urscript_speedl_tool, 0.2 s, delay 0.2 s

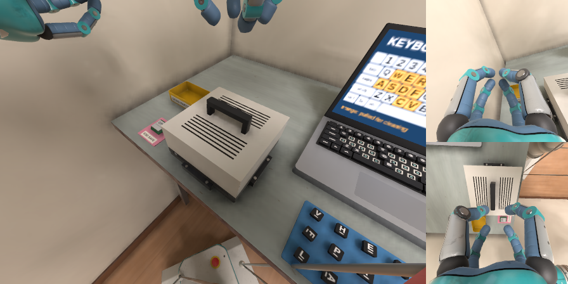R 28 35 206, -1 100 0, -99 -1 -12, 39, tips 0 -26 123, 27 0 123, 0 26 123, -26 0 123. L -176 28 292, 49 4 87, 81 -38 -44, 14, tips 0 14 123, 14 0 123, 0 -14 123, -14 0 123. Base. Head -21 50. Camera 1145, 0 77 64, 100 0 0

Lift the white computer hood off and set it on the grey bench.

speedl(in_tool([0.002, 0.000, 0.110, 0.00, 0.00, 0.00]), a=5) # right
rq_move(175) # right
set_thumb([0.000, 0.000, 0.000]) # right
set_index([0.000, 0.000, 0.000]) # right
set_middle([0.000, 0.000, 0.000]) # right
set_ring([0.000, 0.000, 0.000]) # right
speedl(in_tool([-0.101, -0.043, 0.001, 0.00, 0.00, 0.00]), a=5) # left
rq_move(226) # left
set_thumb([0.000, 0.000, 0.000]) # left
set_index([0.000, 0.000, 0.000]) # left
set_middle([0.000, 0.000, 0.000]) # left
set_ring([0.000, 0.000, 0.000]) # left
set_base([-0.004, 0.000, 0.00])
set_head([0.00, 0.00])
